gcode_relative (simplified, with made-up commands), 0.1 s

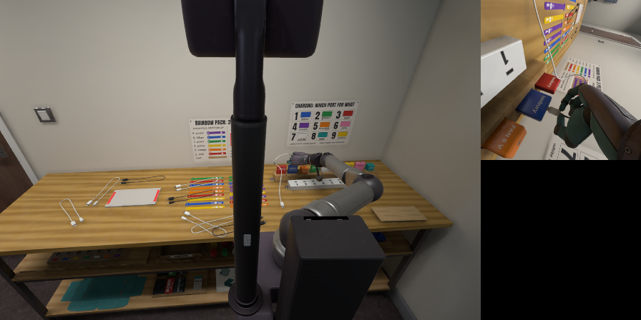R 772 -154 130, 90 6 -44, -7 100 0, 1, tips 16 34 106, 19 57 109, 7 44 64, -10 41 57, -21 41 52. Base. Camera -361 164 823, 85 0 -52, 0 -100 0

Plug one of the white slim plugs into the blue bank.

G91 G1 X-0.3 Y0.1 Z-2.0 A0.0 B0.0 C0.0 S0.0
M100 (thumb) 0.6 2.2 -1.2
M100 (index) 0.5 -1.3 -1.2
